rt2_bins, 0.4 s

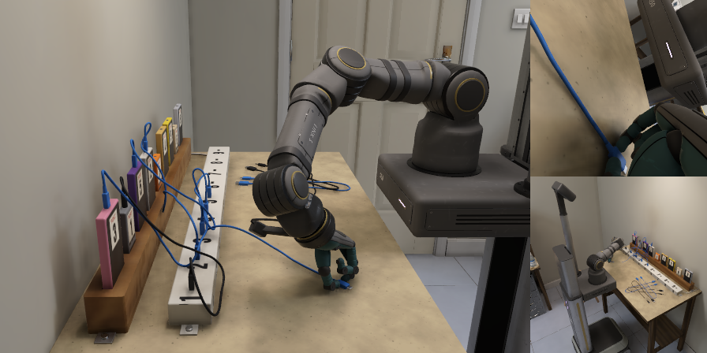R 322 300 818, -18 18 -97, -75 -66 2, 2, tips 15 29 90, 15 50 90, 6 37 54. Base. Camera 472 986 1243, -3 -94 -33, -100 3 1

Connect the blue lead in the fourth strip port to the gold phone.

0 129 126 138 126 126 128 255 129 131 127 129 125 127 128 128 128 128 128 128
